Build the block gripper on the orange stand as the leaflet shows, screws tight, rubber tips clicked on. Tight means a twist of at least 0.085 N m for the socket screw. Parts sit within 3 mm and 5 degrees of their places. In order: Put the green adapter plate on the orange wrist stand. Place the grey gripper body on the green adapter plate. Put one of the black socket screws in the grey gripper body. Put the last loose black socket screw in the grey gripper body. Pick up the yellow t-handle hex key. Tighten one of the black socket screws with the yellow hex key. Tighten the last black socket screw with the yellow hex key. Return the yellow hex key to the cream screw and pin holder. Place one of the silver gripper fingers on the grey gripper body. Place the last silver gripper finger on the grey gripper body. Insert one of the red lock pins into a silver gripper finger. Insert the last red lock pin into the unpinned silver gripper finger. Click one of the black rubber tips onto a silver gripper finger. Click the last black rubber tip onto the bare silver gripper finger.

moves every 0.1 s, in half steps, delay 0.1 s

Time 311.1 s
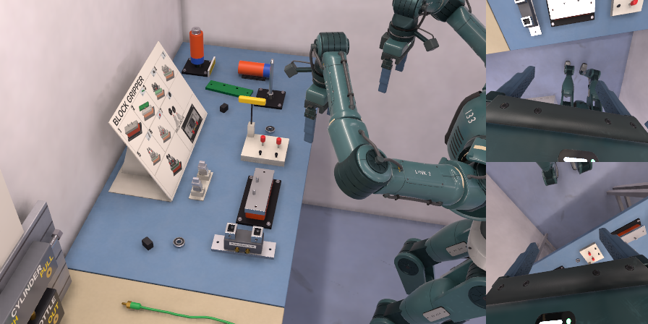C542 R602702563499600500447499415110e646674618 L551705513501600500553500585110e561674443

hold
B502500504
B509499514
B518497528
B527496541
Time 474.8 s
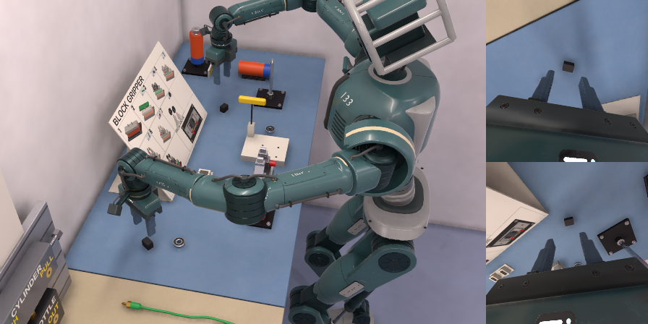C542 R487754638500600499556501583045e559689659 L443768487502600499429502570046e505699449

hold
hold
hold
hold
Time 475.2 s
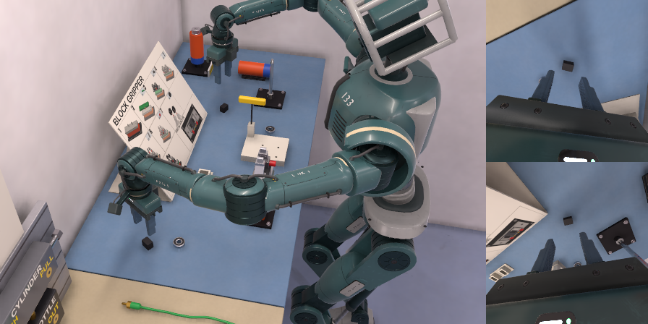C542 R488753637500600500556500583045e559689658 L444768486501600500428501570046e506699448

hold
R501526502
R503554501
R504576502
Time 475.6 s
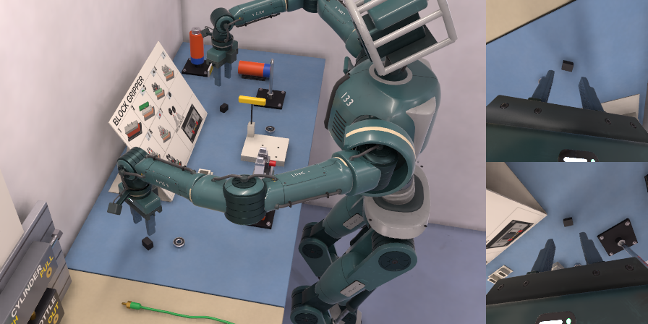C542 R488757637500600500556500583045e559690659 L444768486501600500428501570046e506699448

R504586502
R504578502
R503556501
R500528500
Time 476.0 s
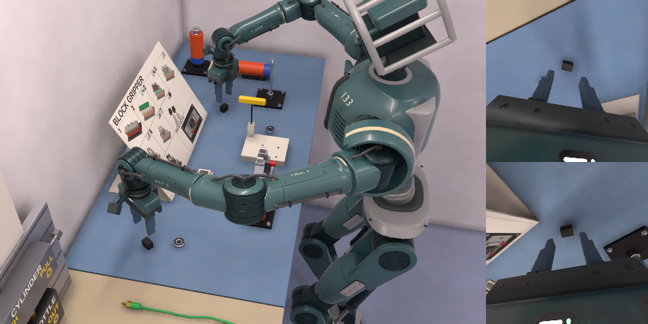C542 R489774638500600500556500583045e558696659 L444768486501600500428501570046e506699448

R500510500
hold
hold
R500518500
R500534500501500502488
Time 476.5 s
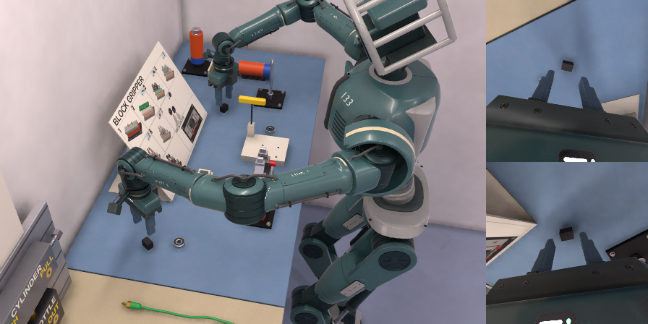C542 R489776638500600500556500583045e557698658 L444768486501600500428501570046e506699448

R502540499
R499534498
R499522498
hold
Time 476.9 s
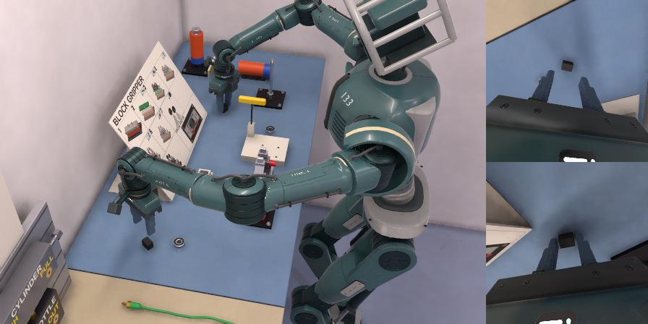C542 R489784637499600500556500583033e556701658 L444768486501600500428501570046e506699448

hold
R501500502500500500467
hold
R500500500
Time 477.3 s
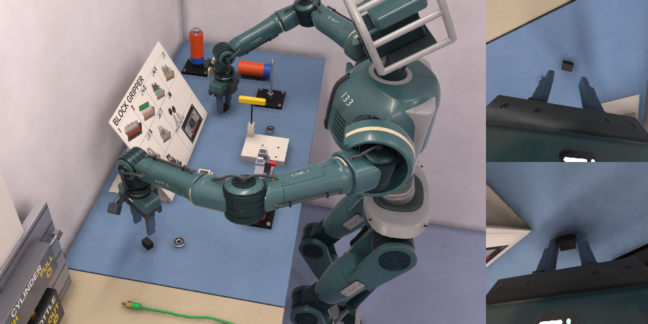C542 R488785637499600500556500583030e556702658 L444768486501600500428501570046e506699448

hold
hold
hold
R500476486500494500500e499482498
R496454466500484500500
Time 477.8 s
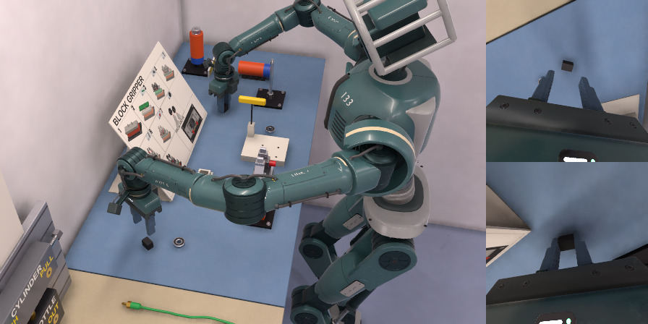C542 R489785637499600500556500583026e556702658 L444768486501600500428501570046e506699448

R493444437500468500500
R492446411499454498500
R489446396500446500500
R489446393500446500500
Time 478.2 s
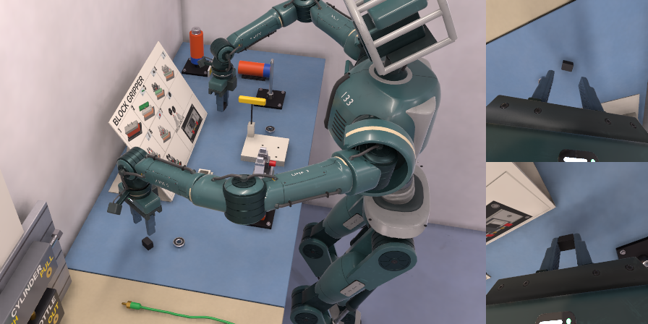C542 R487774625499600500536500593026e553696655 L444768486501600500428501570046e506699448

R491446392500446500500e455470456
R492444394499446498500
R495444394499446498500
R502446394500446500500
